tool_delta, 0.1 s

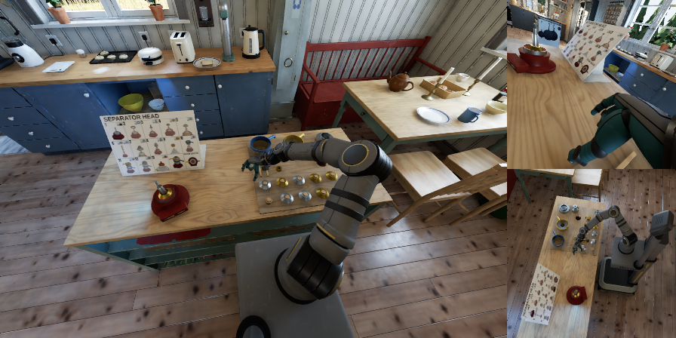R -22 650 476, -31 90 -30, -72 -2 70, 44, tips 12 0 105, 13 78 105, 5 37 62. Base. Head -8 52. Camera 725, 0 79 62, 100 0 0

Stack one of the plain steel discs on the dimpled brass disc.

R457446489500500502501t500500500i500500500m500500501 B500500500
